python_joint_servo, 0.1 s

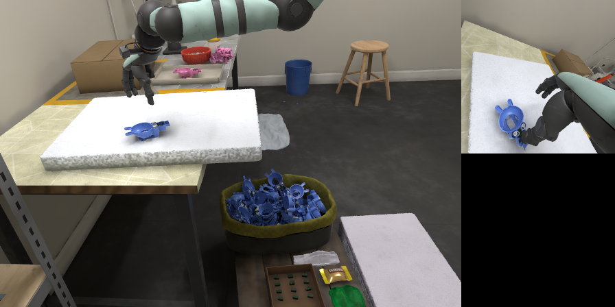R joints -12 35 61 59 -56 -8, 631 -14 883, 0 0 -100, 76 -65 0, 80, tips 15 -1 124, 25 94 125, 5 94 125, -11 40 66, -27 38 59. Torso joints 422. Base. Camera 286 829 1218, 11 -84 -52, -99 -9 -7
arm.servo_j([-0.214, 0.603, 1.066, 1.029, -0.981, -0.135])
arm.gripper.move(0.080)
arm.move_thumb(0.015, -0.001, 0.124)
arm.move_index(0.025, 0.094, 0.125)
arm.move_middle(0.005, 0.094, 0.125)
arm.move_ring(-0.011, 0.040, 0.066)
arm.move_little(-0.027, 0.038, 0.059)
torso.move(0.422)
base.move(0.000, 0.000, 0.000)

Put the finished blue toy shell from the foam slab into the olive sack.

arm.servo_j([-0.221, 0.604, 0.975, 0.927, -0.932, -0.007])
arm.move_ring(-0.011, 0.040, 0.065)
